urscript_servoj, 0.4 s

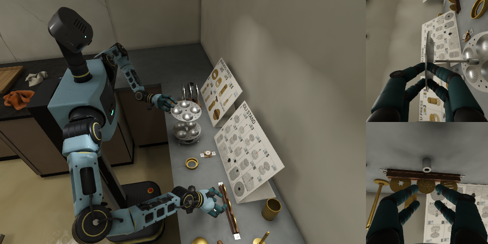R joints 8 71 -38 103 34 -26 -51, 522 -367 85, 71 11 -70, -15 99 0, 31, tips 19 -24 131, 19 24 131, -19 23 131, -19 -23 131. L joints 24 82 -84 130 82 44 -35, 397 165 216, 81 -59 0, 0 0 -100, 0, tips 19 5 131, 19 -7 131, -19 -6 131, -19 6 130. Torso joints 831. Base. Camera 349 -734 945, 8 72 -69, 99 -15 -5
servoj([0.1363, 1.2467, -0.6620, 1.8010, 0.5947, -0.4501, -0.8891]) # right
rq_move(184) # right
set_thumb([0.019, -0.024, 0.131]) # right
set_index([0.019, 0.024, 0.131]) # right
set_middle([-0.019, 0.023, 0.131]) # right
set_ring([-0.019, -0.023, 0.131]) # right
servoj([0.4216, 1.4234, -1.4594, 2.2638, 1.4285, 0.7629, -0.6072]) # left
rq_move(255) # left
set_thumb([0.019, 0.005, 0.131]) # left
set_index([0.019, -0.007, 0.131]) # left
set_middle([-0.019, -0.006, 0.131]) # left
set_ring([-0.019, 0.006, 0.130]) # left
set_torso([0.831])
set_base([0.000, 0.000, 0.0000])

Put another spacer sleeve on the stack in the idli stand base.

set_middle([-0.019, 0.024, 0.131]) # right
set_ring([-0.019, -0.024, 0.131]) # right
servoj([0.4102, 1.3951, -1.4676, 2.2247, 1.4015, 0.7786, -0.5922]) # left
rq_move(254) # left
set_thumb([0.018, -0.021, 0.115]) # left
set_index([0.019, 0.030, 0.101]) # left
set_middle([-0.019, 0.031, 0.101]) # left
set_ring([-0.019, -0.029, 0.103]) # left
set_base([0.000, 0.000, 0.0001])
